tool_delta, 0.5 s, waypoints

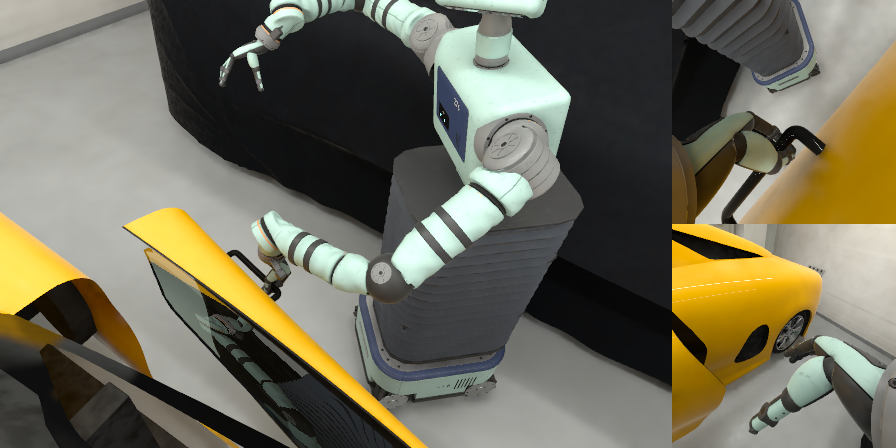R -206 614 1072, -8 87 -48, -98 1 19, 81, tips 13 -10 103, 18 89 104, 3 90 105. L -122 937 682, -50 81 -30, -59 -57 -58, 0, tips 13 -41 101, 18 -45 104, 4 -40 103. Camera 1608, 4 72 70, 100 -5 0

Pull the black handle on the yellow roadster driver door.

R514500473501500500500 L499501498500500500500t506470478i498524485m500511494
